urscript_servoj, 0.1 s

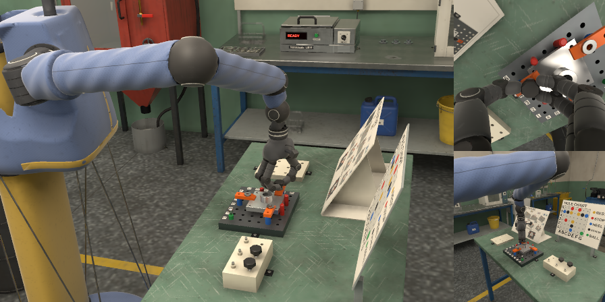R joints 103 24 -118 99 -66 7 -56, 774 -78 75, 1 0 -100, -76 -65 0, 22, tips 0 -23 159, 15 21 159, -15 21 159. Torso joints 748. Base. Camera 871 -1678 945, -15 90 -42, 99 14 -6
servoj([1.7913, 0.4106, -2.0539, 1.7287, -1.1533, 0.1245, -0.9832])
rq_move(218)
set_thumb([0.000, -0.023, 0.159])
set_index([0.015, 0.021, 0.159])
set_middle([-0.015, 0.021, 0.159])
set_torso([0.748])
set_base([0.000, 0.000, 0.0000])

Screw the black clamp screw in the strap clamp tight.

servoj([1.7594, 0.4306, -2.0072, 1.7301, -1.1875, 0.0930, -0.5785])
rq_move(243)
set_thumb([0.000, -0.018, 0.155])
set_index([0.015, 0.017, 0.158])
set_middle([-0.015, 0.018, 0.158])
set_torso([0.750])
set_base([0.000, 0.000, -0.0001])
